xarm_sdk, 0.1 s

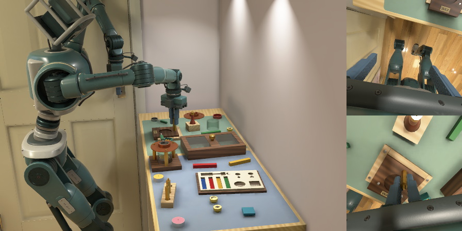R 501 4 922, -1 0 -100, 74 -67 -1, 13. L 264 117 1061, 0 0 -100, 0 -100 0, 110. Base. Camera 281 -1812 1594, 11 94 -33, 99 -13 -3
right.set_servo_cartesian([500.9, 3.9, 922.4, -179.7, 0.3, 47.8])
right.set_gripper_position(98)
left.set_servo_cartesian([263.5, 116.8, 1060.5, 180.0, -0.1, 0.0])
left.set_gripper_position(850)
base.move(0.0, 0.0, 0.0)

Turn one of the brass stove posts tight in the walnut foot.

right.set_servo_cartesian([501.8, 3.6, 921.4, -179.9, 0.2, 33.5])
right.set_gripper_position(73)
left.set_servo_cartesian([263.8, 117.0, 1060.4, 180.0, 0.0, 0.0])
